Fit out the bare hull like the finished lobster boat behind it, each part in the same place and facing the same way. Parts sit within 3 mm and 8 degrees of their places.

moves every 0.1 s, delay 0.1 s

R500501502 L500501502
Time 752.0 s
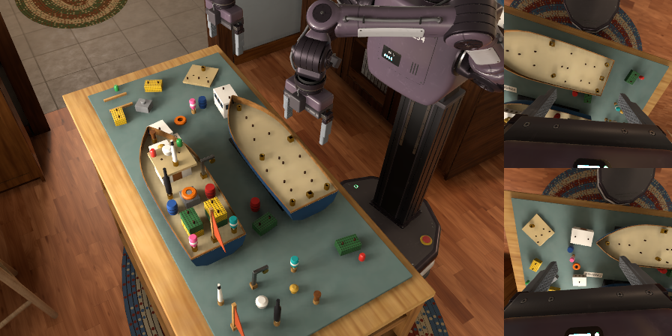C548 R479714560500600500565500424110e531639615 L530714471500600500565500424110e606640470

R500499502 L500498501
R500493501e501491500 L500493501e500491501
R499486501e500483500 L499485501e500483500
R499479501e500478500 L499479501e500478500
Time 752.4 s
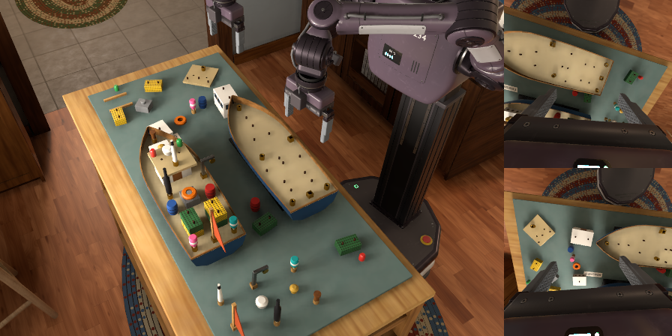C548 R479710561500600500565500424110e531635615 L530710472500600500565500424110e606637470

R500475501e502476499 L500475501e501476502
R500475501e503476498 L500474502e501476503
R500479501e501478499 L501478502e500478502
R500481502e500479500 L501481502e500479501
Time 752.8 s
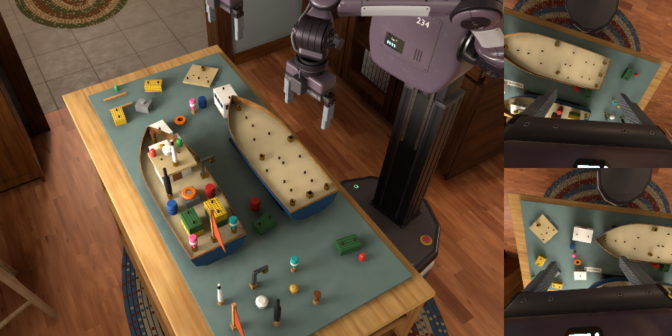C548 R479699560500600500565500424110e532625614 L530699472500600500565500424110e606627471

R500481502e501479500 L500481501e500479500
R500481501e501479500 L500481502e500479500
R500482501e500479500 L500481502e500480500
R500484502e499481501 L500484502e500480499
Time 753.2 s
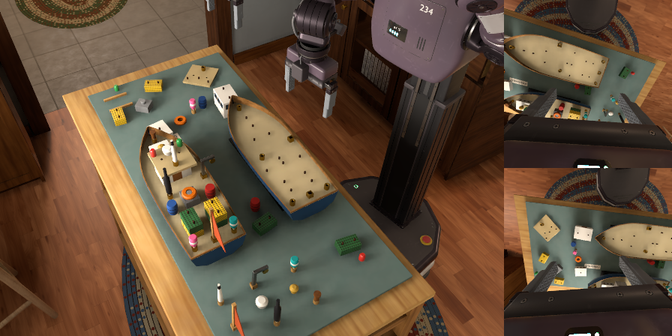C548 R479690560500600500565500424110e532616614 L530690472500600500565500424110e606618471

R500490502e498484502 L500490501e500484497
L500497501
hold
hold
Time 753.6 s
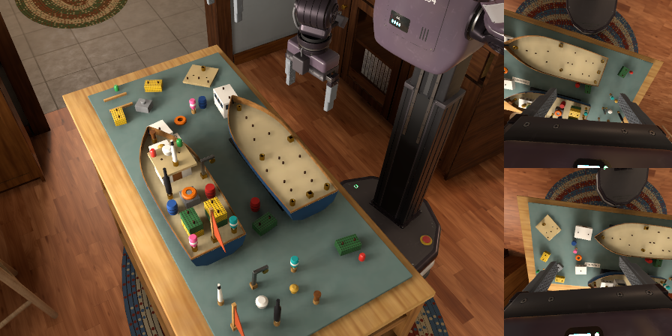C548 R479688561500600500565500424110e531612615 L530688471500600500565500424110e606614470

hold
hold
B501498501
B507490504
B516477510
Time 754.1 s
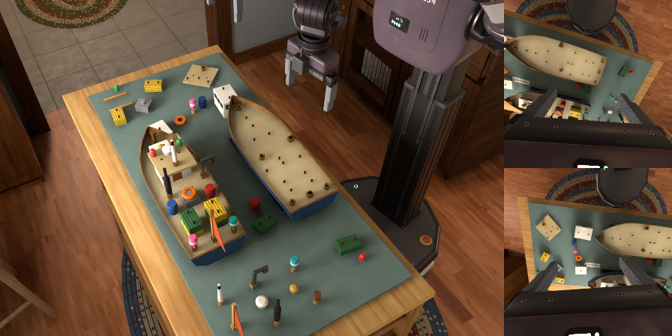C548 R479687560500600500565500424110e529612615 L530687471500600500565500424110e605614470

B524467515
B527462517
B524466515
B516476511
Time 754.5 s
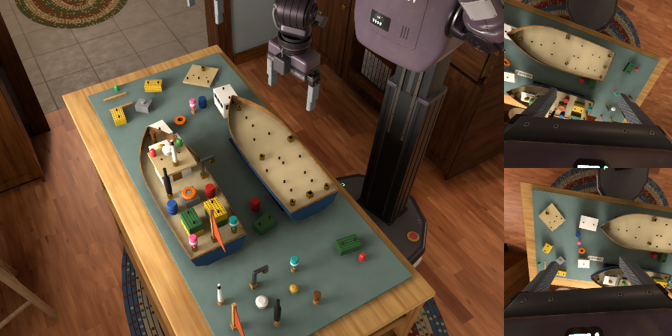C548 R459689558501600500568500427110e508612615 L514688472501600500568500427110e591614474

hold
hold
hold
L502501500
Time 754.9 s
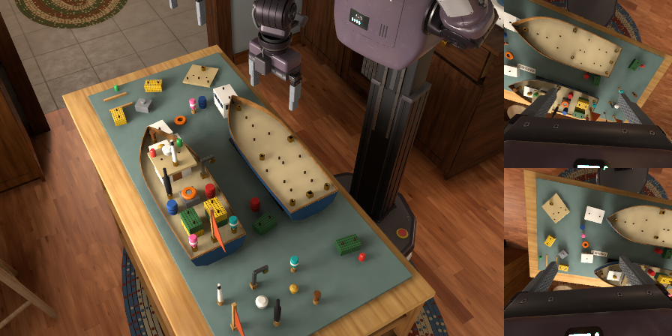C548 R457687558500600500569500428110e506612615 L513687472500600500569500428110e591613473

hold
hold
hold
hold
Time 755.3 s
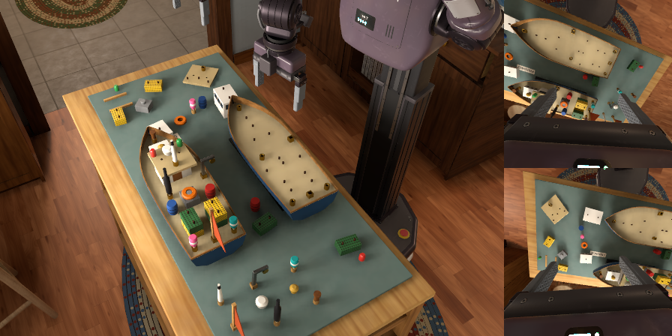C548 R455688557501600500569500428110e506612615 L511688472501600500569500428110e589614474

hold
hold
hold
R499502501
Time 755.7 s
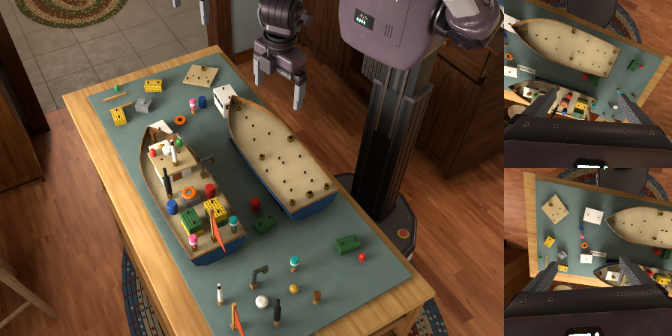C548 R457687558500600500569500428110e506612615 L513687472500600500569500428110e590613474

R500502504499501499500
R502502506498501499500
R503502509497502498500
R502504512496502497500
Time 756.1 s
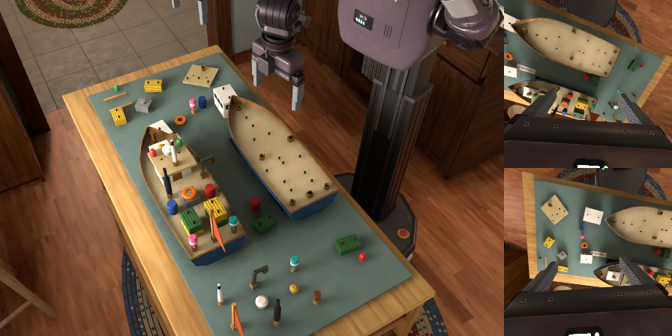C548 R456688559502600498568498427110e506614618 L512687472500600500569500428110e590613474

R501506513495502496500
R502509515494503495500e500509515
R503511515493503495500e501511518
R506513514492503494500e500516520
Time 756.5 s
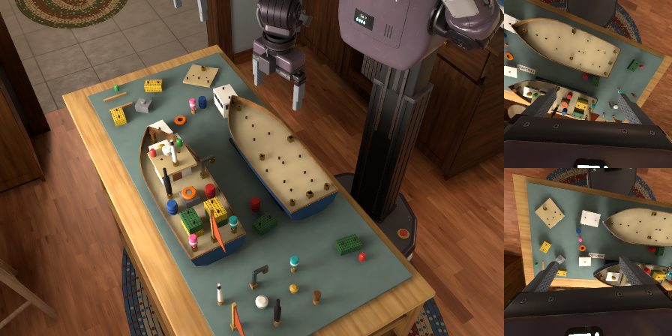C548 R456691565508599489565487425110e506619627 L512687472500600500569500428110e589613474

R508515513490502493500e499520521
R508517511489502492500
R508519508489501492500
R509520504488500493500
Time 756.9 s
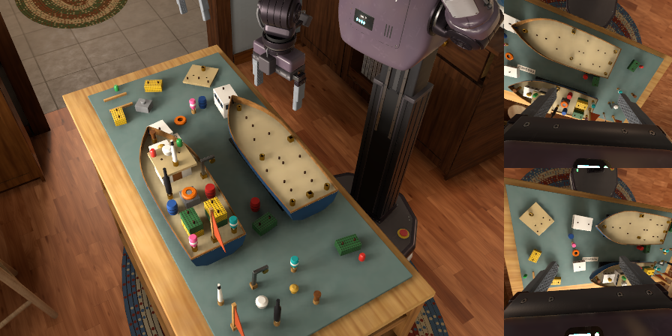C548 R458698570519595474560468427110e505630637 L512687472500600500569500428110e590613474

R509519499487499494500
R508518494486497495500
R506518489486496497500e494532510
R505516485486496498500e492535507
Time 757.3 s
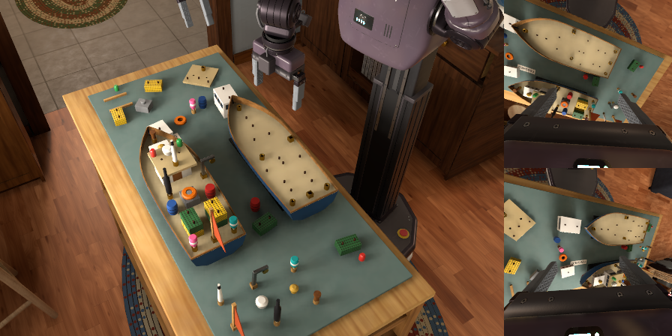C548 R461706569528585456558448437110e504644644 L512687472500600500569500428110e590614474

R503514482487495499500e491533504
R502513478487494501500e489533498
R503512473487493502500e488532495
R503509468487492503500e485532490
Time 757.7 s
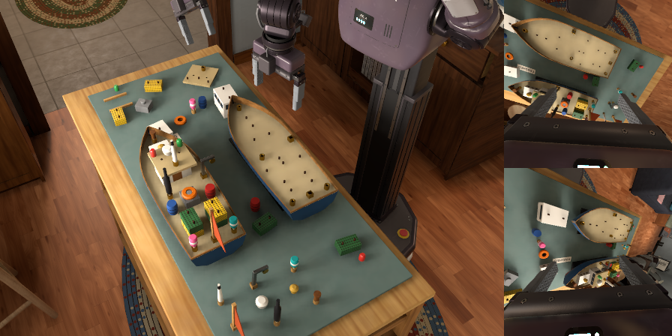C548 R461713560533574442563437454110e500658645 L512687472500600500569500428110e590613474

R505507464488490504500e483531485
R506505459489489505500e481528481
R508503457489488505500e481523477
R510500455490487507500e480516474
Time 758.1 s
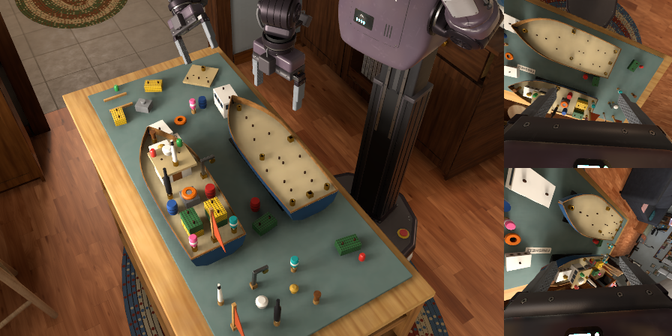C548 R462715543539565435572434477110e493669637 L512687472500600500569500428110e590613474

R511500455492487508500e479513470
R514500456493486509500e480509468
R515501458495485510500e481501466
R515502460497484512500e481495463
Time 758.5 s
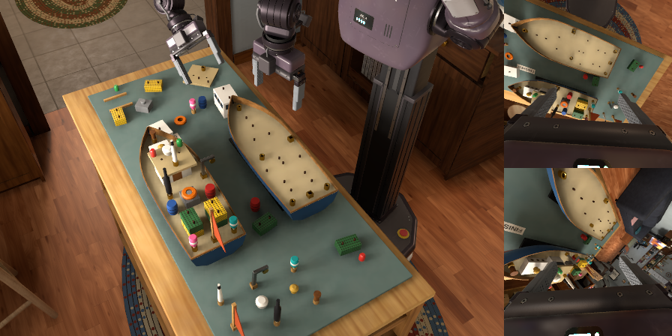C548 R467715524545563436582442501110e485673624 L512687472500600500569500428110e590613474

R515503464499484514500e483490463
R515504469501484514500e486484463
R513504474502484515500e488481464
R510504481503485515500e492477468
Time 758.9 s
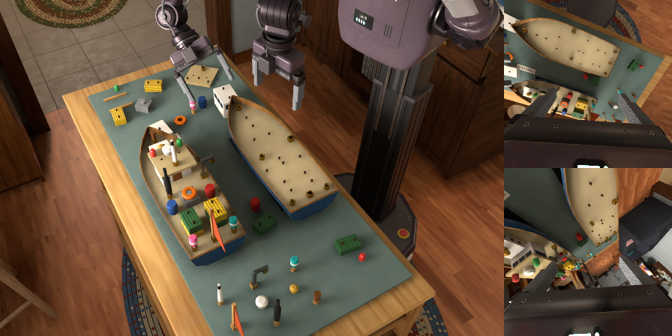C548 R473717508546572448589460523110e478666609 L512687472500600500569500428110e590613474

R507503488505486515500e495476469
R504502494506487515500e498473471
R502502499507487514500e500471474
R498500503508489513500e503469476
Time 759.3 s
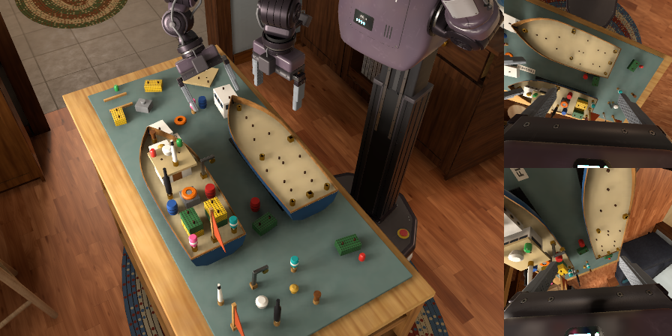C548 R475718504538585463589477540110e477655598 L512687472500600500569500428110e590613474

R495498507508491513500e505469480
R492496511508492513500e507470483
R490494513509493512500e508472484
R488493514508494511500e509474485
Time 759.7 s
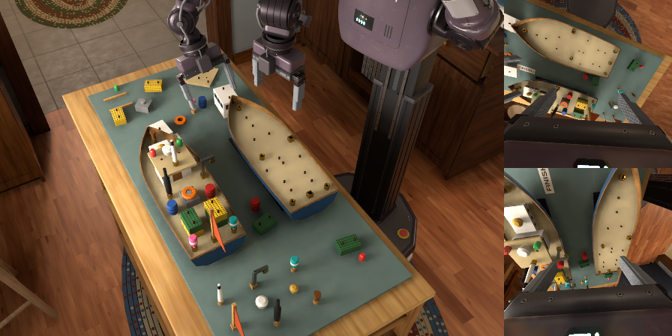C548 R471717507525595479585489551110e480642592 L512687472500600500569500428110e590613474

R487492514508495510500e509476488
R487490515507497509500e510477489
R487490514506498508500e510480491
R489490514506498508500e509483492
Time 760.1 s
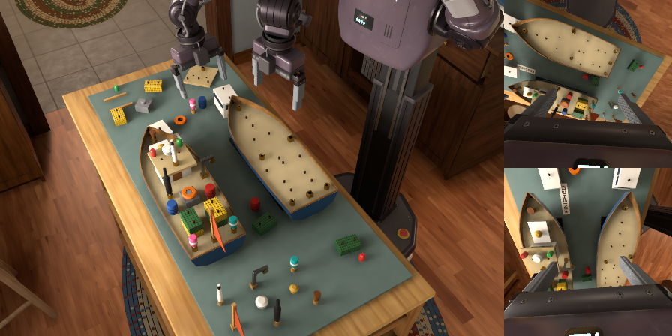C548 R464713513512599491583495555110e484632589 L512687472500600500569500428110e589613474

R490490512505498507500e508485492
R491492510504499506500e507487493
R493493508503500504500e506490494
R496495506503500503500e505493494
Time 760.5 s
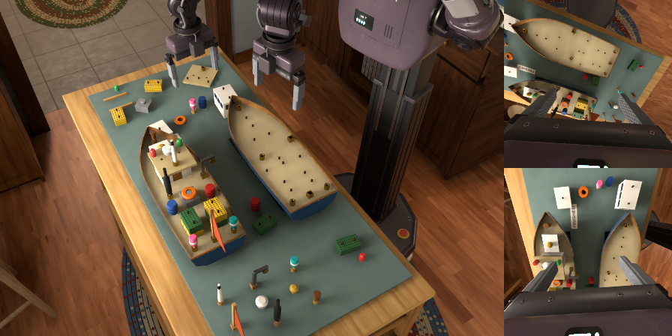C548 R459709518503600498582499557110e487627588 L512687472500600500569500428110e590613474

R498497504e504495495
R500499502501500501500e502498496
R501499501500500501500
hold
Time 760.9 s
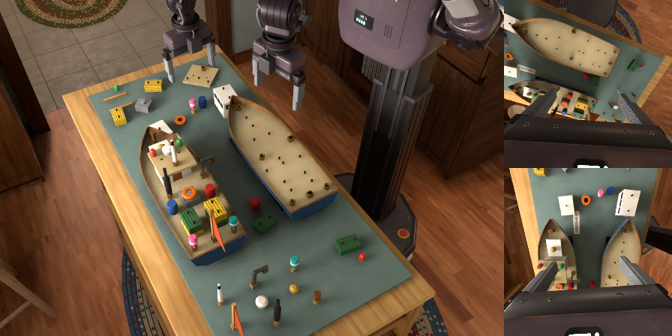C548 R458707520500600500582500557110e488626588 L512687472500600500569500428110e590613474

hold
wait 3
R503501500
R504501501
R503501501
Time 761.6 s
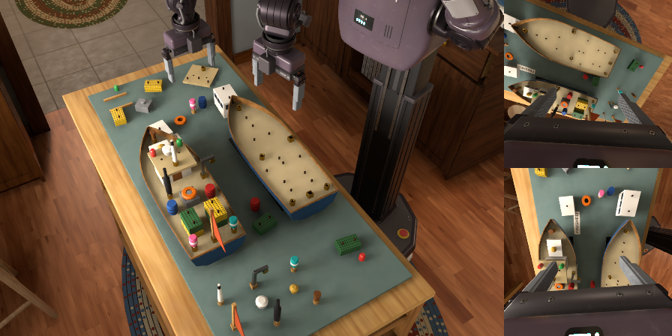C548 R458707520500600500582500557110e488626588 L512687472500600500569500428110e590613474

hold
hold
R498506501500500500460 L501507499500502500460
R494512503 L499515498500505500460
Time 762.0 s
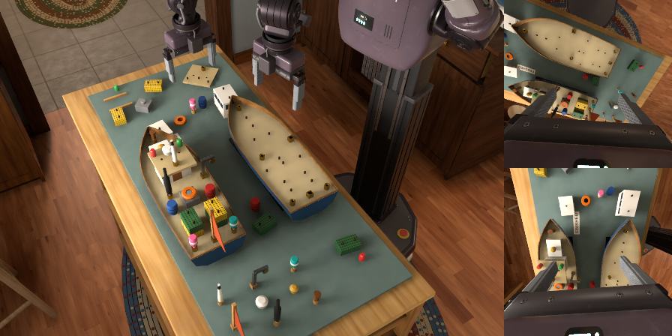C548 R458708520500600500582500557110e488626588 L512688472500600500568500427110e589614474

R488521506 L497525496500508500460
R483529509 L495534495500511500500
R479536511 L493543494500514501460
R476540512e488524496 L492548493500517501462
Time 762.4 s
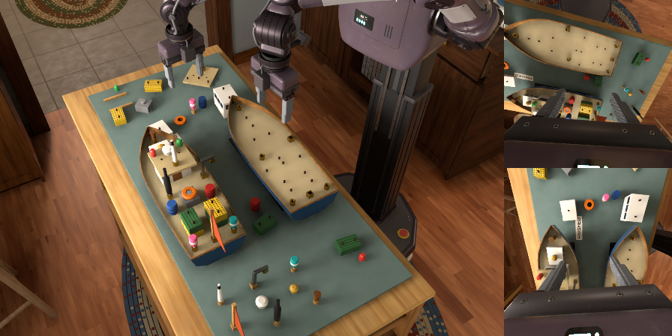C548 R450720524500600500582500557070e484632588 L509702469500600500556500417066e585620470

R474543513e486530496 L492550492500517500500e483527491
R474543514e487533496 L492550492500517500500e482528493
R474543513e489533494 L492550493500517501500
R475543513e491534491 L492550493500518501500e482532496
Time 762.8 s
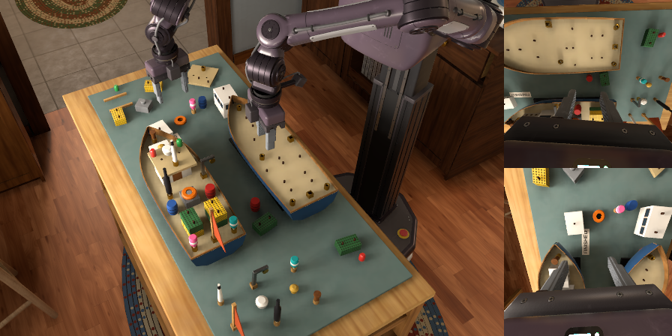C548 R438739529501600500582499557070e479646588 L504725466500600500532500405042e578631467

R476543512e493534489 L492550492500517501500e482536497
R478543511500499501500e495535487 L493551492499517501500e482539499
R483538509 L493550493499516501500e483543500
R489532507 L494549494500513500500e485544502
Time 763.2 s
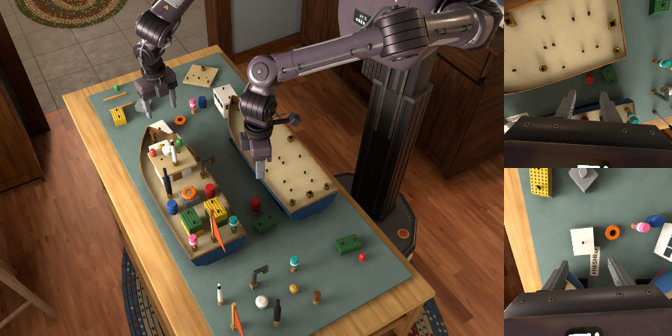C548 R428758534500600500582499557070e477660584 L500747463500600500506500400042e571648465

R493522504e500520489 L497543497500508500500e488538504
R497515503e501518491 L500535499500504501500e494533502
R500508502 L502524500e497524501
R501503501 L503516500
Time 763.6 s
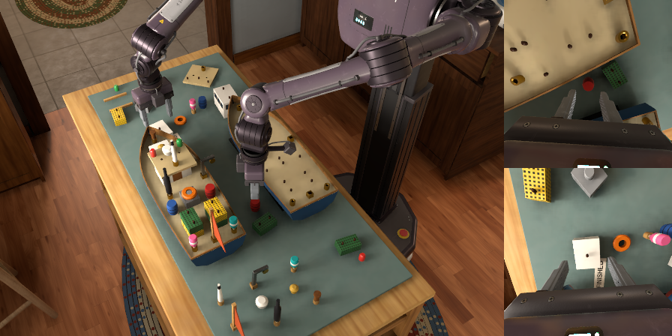C548 R425765536500600500582500557070e476666582 L499762462500600500498500400042e569662465

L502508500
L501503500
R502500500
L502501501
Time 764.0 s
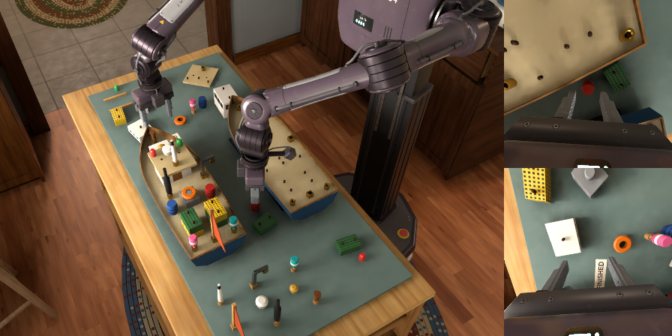C548 R425765536500600500582500557070e476666582 L499765461500600500498500400042e568664465

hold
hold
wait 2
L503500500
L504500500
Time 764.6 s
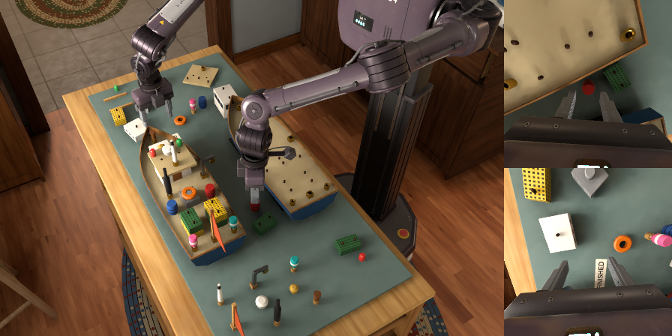C548 R425765536500600500582500557070e476666582 L499765462500600500498500400042e568663465

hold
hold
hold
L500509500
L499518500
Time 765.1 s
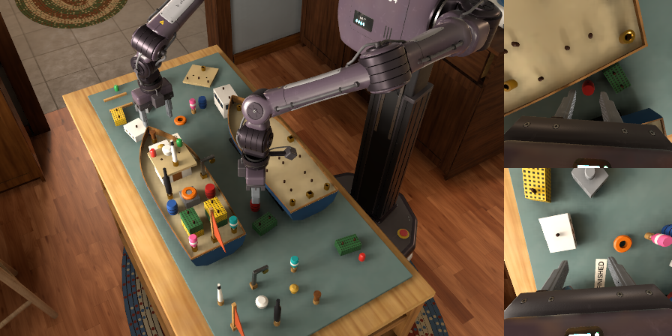C548 R425765536500600500582500557070e476666582 L499765461499600500498500400042e568664466

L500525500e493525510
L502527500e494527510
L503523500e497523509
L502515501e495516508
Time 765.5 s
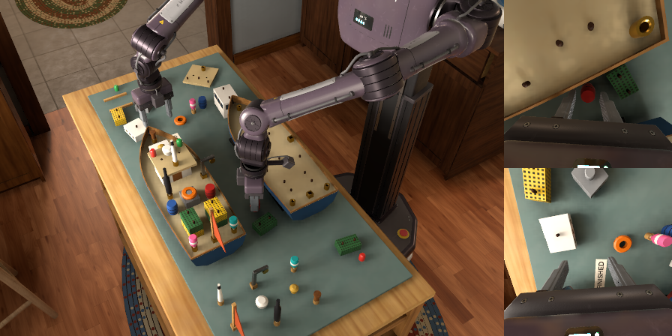C548 R425765535500600500582500558070e477666582 L499776461500600500498500400042e567674469

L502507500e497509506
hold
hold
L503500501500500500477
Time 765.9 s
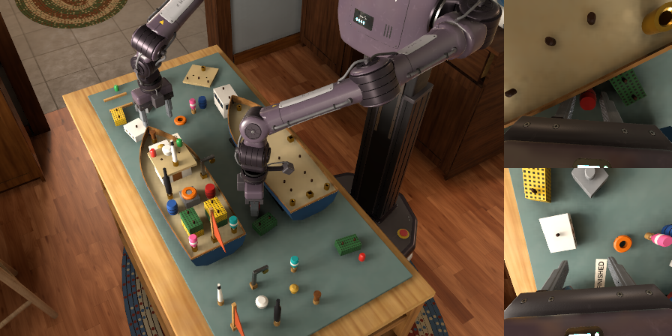C548 R425765536500600500582500557070e476666582 L498778462500600500498500400042e566676469

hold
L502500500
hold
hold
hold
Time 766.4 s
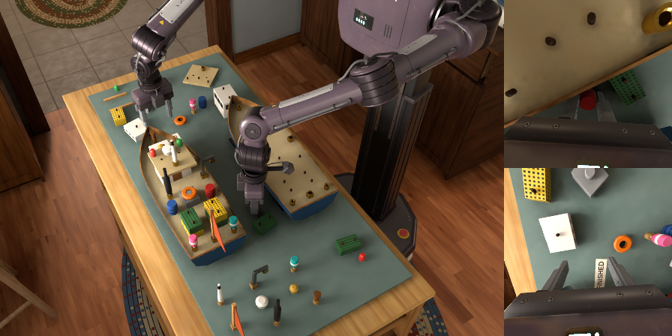C548 R425765536500600500582500557070e477666582 L498778461500600500498500400027e566676469

R502500501500500500484 L503499501
R500500503500498500500 L503494501
R498500507500496500500 L502487500500500500492
R496499512500493500500 L503478500
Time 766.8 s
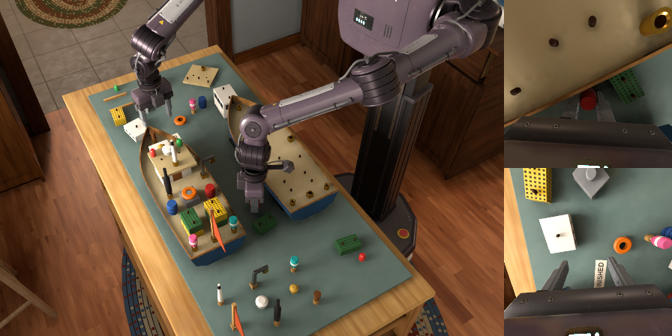C548 R424765537500600500580500560056e476666582 L498775461500600500498500400027e567674468

R494499516500490500500 L504469502
R492500520500487501500e500503505 L506461504500501500500
R490500523500485501500e500506506 L508458506
R490500525500485500500e499505503 L511465508500502500500
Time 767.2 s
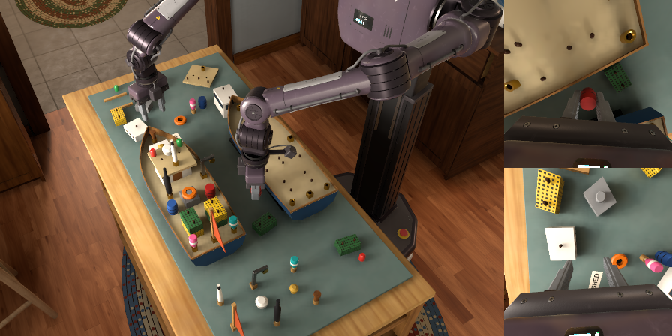C548 R420765545500600500567500574054e476666586 L500759463499600500497500400027e571663462

R489500525500485500500e499504501 L514476511500503500500
R489500524500484500500e499503499 L521487518500504500500
R489500524500484500500e499505498 L528494526500506499500
R489499524500484501500e500507498 L533497531501508500500e515491489
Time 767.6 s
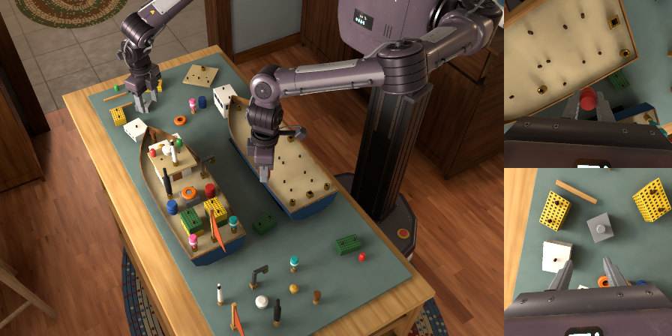C548 R414765556500600500548500588054e476667589 L508752471500600499491499400027e577657456

R490500524500485501500 L536499533501508500500
R492500521500487500500 L537501534500508500500
R493500517501489500500 L536502533500508499500
R496500511501492500500e502508491 L530503528501507499500
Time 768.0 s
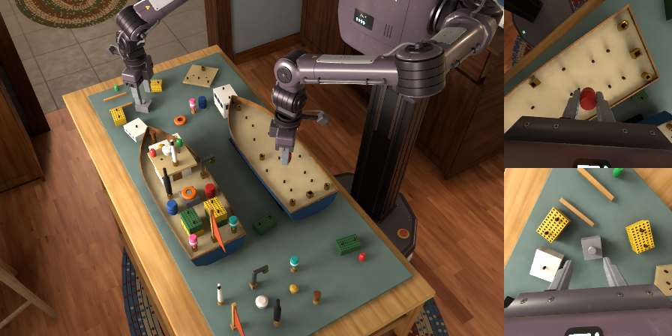C548 R409765565500600500529500596054e476669588 L523752485500600499478499402027e583655451

R499500507500495500500e500507494 L523504522501505500500e502499498
R500500504 L517505515500503500500
L511504509500502500500
R503500501 L507504505
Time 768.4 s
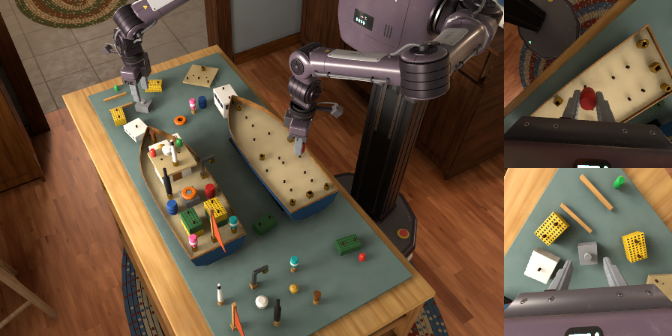C548 R408765567500600500525500597054e476671588 L531753493500600500473500404027e584656450

L504502502
hold
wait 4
R503499501
hold
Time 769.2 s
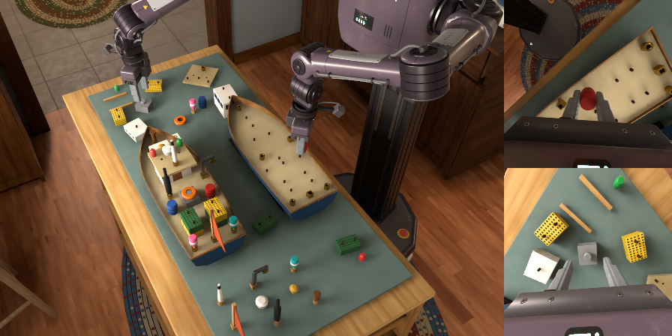C548 R408765567500600500525500597054e476670588 L531754493500600500473500404027e584656450

hold
hold
R503508500 L499506500
R502517500 L498511500
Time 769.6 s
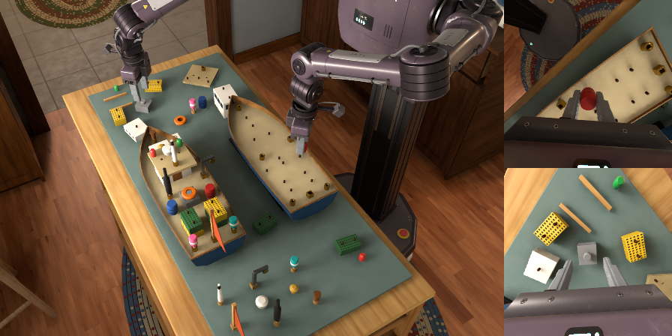C548 R408766567500600500525500597054e476671588 L531754493500600500473500404027e584656450

R502525500500501500500 L499511500
R502527500 L501508499
R503522500500500501500 L502507500
R504514500 L502506500
